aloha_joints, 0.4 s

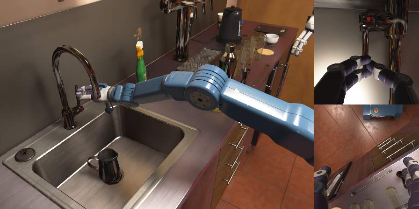R joints 161 0 84 0 -76 -90, 544 -226 1133, 0 0 -100, 0 100 0, 126, tips 0 -75 146, 12 74 147, -12 74 147. L joints 119 41 54 -156 -27 46, 733 738 1040, 69 70 -17, -69 71 10, 0, tips 0 8 144, 12 0 144, -12 3 141. Torso joints 665. Camera -187 785 1566, 77 -31 -56, -38 -92 -1
[2.082, 0.717, 0.942, -2.730, -0.465, 0.805, 0.00, 0.000, 0.008, 0.144, 0.012, 0.000, 0.144, -0.012, 0.003, 0.141, 2.802, 0.000, 1.466, 0.000, -1.320, -1.571, 1.00, 0.000, -0.075, 0.146, 0.012, 0.074, 0.147, -0.012, 0.074, 0.147, 0.665]

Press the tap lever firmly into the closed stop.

[2.150, 0.731, 1.035, -2.728, -0.515, 0.761, 0.33, 0.000, 0.039, 0.147, 0.012, -0.034, 0.149, -0.012, -0.033, 0.149, 2.800, 0.002, 1.465, -0.001, -1.319, -1.571, 1.00, 0.000, -0.075, 0.146, 0.012, 0.074, 0.147, -0.012, 0.074, 0.147, 0.665]
